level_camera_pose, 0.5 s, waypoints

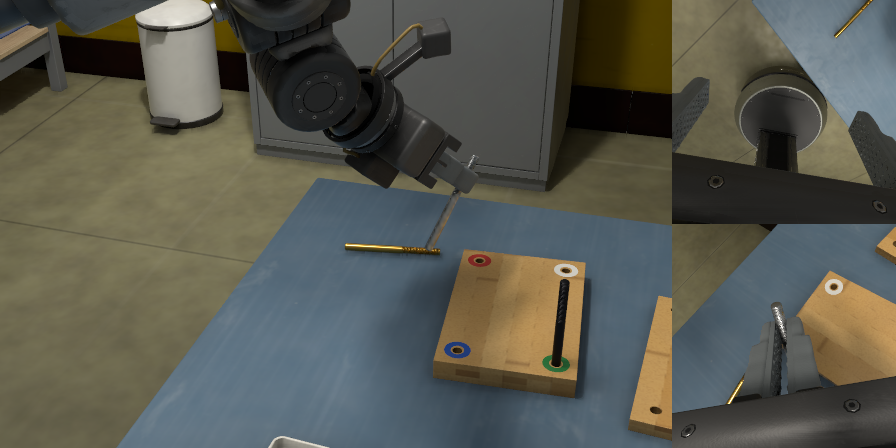R 98 421 775, 64 67 38, 51 0 -86, 7. L -62 259 928, 0 100 0, 33 0 -94, 110. Camera 545, -2 52 85, 100 3 0
R525605444564567538551500414007 L485565482500600500533500406110

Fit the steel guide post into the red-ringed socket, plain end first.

R529608445558527577580500440000 L484565482
